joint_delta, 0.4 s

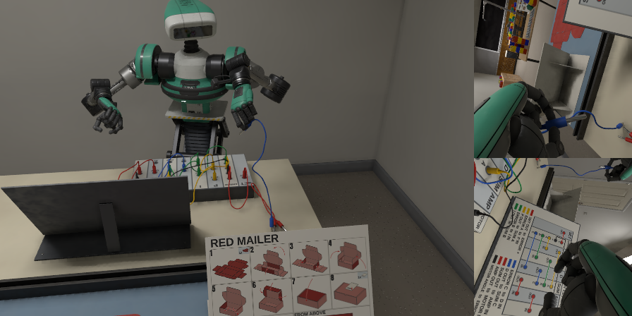R joints 40 49 -18 117 57 -61 -57, 579 -209 283, 79 -18 -58, 23 97 2, 18, tips 17 24 106, 17 70 108, 7 44 74, -10 40 66, -22 39 60. L joints 90 41 -52 77 42 -89 -1, 653 332 371, 11 47 -88, -98 21 -1, 2, tips 17 -34 106, 20 -57 108, 6 -45 63, -10 -43 56, -22 -42 51. Torso joints 266. Base. Camera 1865 448 924, -87 -11 -48, -13 99 0

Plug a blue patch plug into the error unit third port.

R572422424501530492454501t500500500i499500500m500500499r500500499l500500499 L514535498547528556352498t501491496i501508496m500500500r500500500l500500500 B500500500
